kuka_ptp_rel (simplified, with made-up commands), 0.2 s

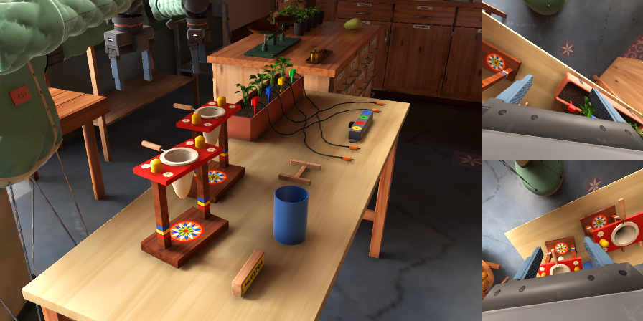R joints 119 47 -92 132 -62 91 -65, 504 -116 363, -2 1 -100, 50 87 0, 80. L joints 98 68 -81 128 102 -101 61, 579 324 281, 0 0 -100, 0 100 0, 110. Torso joints 604. Base. Camera 872 -1168 697, -9 88 -46, 99 10 -1

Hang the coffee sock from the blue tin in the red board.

R: PTP_REL {A1 0.08, A2 -0.08, A3 0.15, A4 -0.03, A5 0.18, A6 0.08, A7 0.10}
